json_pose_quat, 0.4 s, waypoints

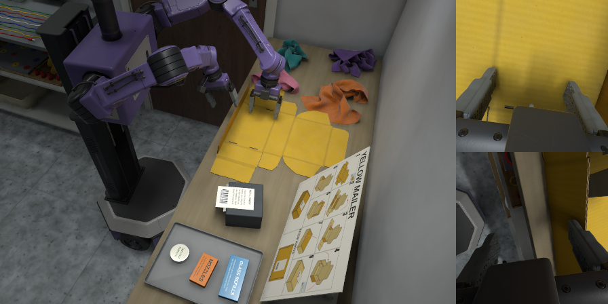R 408 87 850, 34 -4 -94, 93 -12 35, 94. L 565 103 818, -3 -26 -97, -99 13 0, 93. Base. Camera 634 -915 1766, -13 63 -76, 98 22 1
{"right": {"position": [0.408, 0.087, 0.850], "rotation": [0.132, 0.740, 0.649, 0.116], "gripper": 0.094}, "left": {"position": [0.565, 0.103, 0.818], "rotation": [0.097, 0.654, -0.745, 0.086], "gripper": 0.093}, "base": [0.000, 0.000, 0.000]}

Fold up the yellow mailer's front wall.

{"right": {"position": [0.417, 0.084, 0.879], "rotation": [0.137, 0.739, 0.649, 0.119]}, "left": {"position": [0.565, 0.103, 0.804], "rotation": [0.098, 0.653, -0.746, 0.087], "gripper": 0.094}}
